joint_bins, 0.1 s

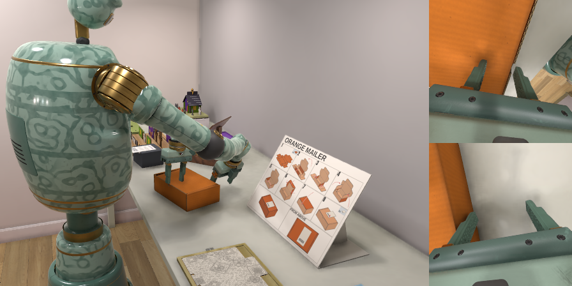R joints 56 12 -64 49 98 -73 -45, 548 -54 838, 2 47 -88, 100 -3 1, 90. L joints 60 12 -85 92 97 -108 23, 362 -1 883, -10 0 -100, -99 2 10, 50. Torso joints 406. Base. Camera -408 -1145 1456, 61 73 -30, 77 -64 3

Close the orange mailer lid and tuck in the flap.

128 128 128 129 128 128 129 208 132 137 130 149 125 129 137 117 128 128 128 128
